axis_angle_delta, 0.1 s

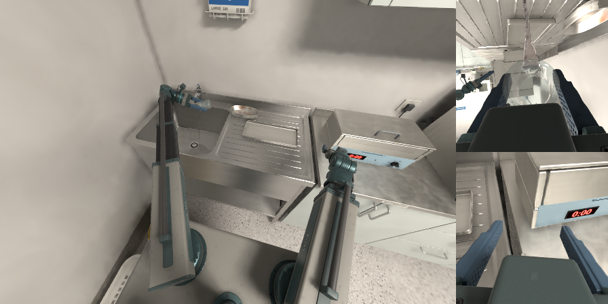R 637 -360 162, 82 -27 -50, -31 -95 0, 80. L 783 366 189, 22 -90 -39, 97 23 1, 57. Camera 36 21 738, 61 17 -77, 26 -97 0

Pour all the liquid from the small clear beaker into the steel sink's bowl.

right position: 0.0 0.0 0.0; rotation: 0.69 -0.73 0.03 0.1
left position: 0.0 0.6 4.9; rotation: -0.94 -0.25 0.24 12.4; gripper: 5.2
